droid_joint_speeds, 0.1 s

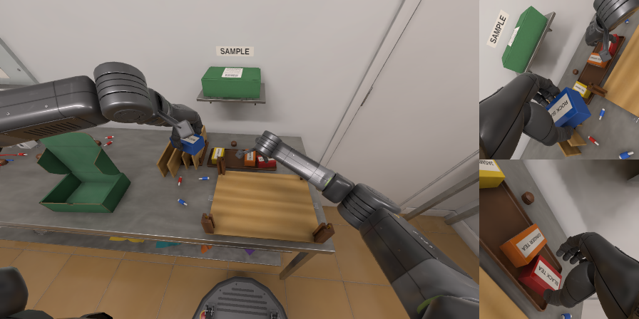R joints 63 15 -66 77 17 -72 38, 634 -63 78, 21 -26 -94, 96 26 14, 62, tips 15 8 124, 21 85 125, 4 85 125, -13 86 122, -27 87 109. L joints 112 56 -92 125 70 -75 43, 451 186 293, 17 19 -97, -90 43 -7, 47, tips 15 -15 124, 21 -77 126, 4 -77 125, -12 -77 122, -28 -73 109. Torso joints 295. Base. Head 4 43. Camera 94 8 588, 70 5 -71, 7 -100 0

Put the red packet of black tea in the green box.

[-0.05, -0.05, 0.02, -0.31, 0.13, 0.19, -0.10, 0.36, 0.000, 0.000, 0.000, 0.000, 0.000, 0.000, 0.000, 0.000, 0.000, 0.000, 0.000, 0.000, 0.000, 0.000, 0.000, 0.00, 0.01, 0.00, 0.01, 0.00, 0.00, 0.00, 0.67, 0.000, 0.000, 0.000, 0.000, 0.000, 0.000, 0.000, 0.000, 0.000, 0.000, 0.000, 0.000, 0.000, 0.000, 0.000, 0.002, 0.000, 0.000, 0.00, 0.00, 0.00]
